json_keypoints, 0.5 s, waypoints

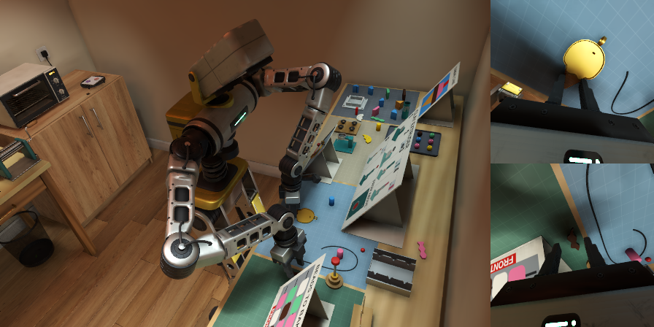R 378 -245 39, 19 -3 -98, 20 98 1, 44. L 284 -13 18, 1 0 -100, 38 -93 0, 28. Base. Camera 629 -822 982, -41 65 -64, 89 45 -12
{"right": {"points": [355.8, -240.9, 156.4, 371.8, -276.4, 38.4, 384.6, -213.3, 38.7]}, "left": {"points": [282.7, -12.9, 137.6, 292.5, -35.0, 17.7, 274.5, 9.1, 17.5]}, "base": [0.0, 0.0, 0.000]}

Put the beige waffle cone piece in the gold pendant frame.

{"right": {"points": [355.8, -241.0, 156.3, 371.8, -276.4, 38.3, 384.7, -213.4, 38.6]}, "left": {"points": [282.6, -12.9, 137.5, 295.2, -41.9, 17.6, 271.6, 16.0, 17.4]}}
